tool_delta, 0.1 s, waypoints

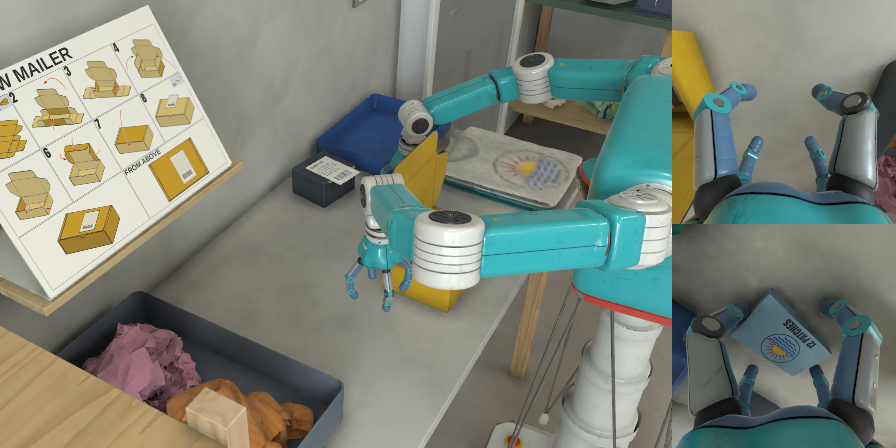R 178 1051 1568, -7 100 2, -52 -2 -85, 99, tips 0 -55 123, 57 0 123, 0 57 123, -57 0 123. L 89 934 1069, 1 100 -1, 23 -2 -97, 80, tips 0 47 123, 46 0 123, 0 -46 123, -46 0 123. Base. Camera 1868, 1 59 81, 100 -1 0

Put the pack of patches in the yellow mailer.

R499500499500500500491t500504500i493500500m500494500r505500500 L500499501500500500501t500500500i500500500m500500500r499500500 B500500500
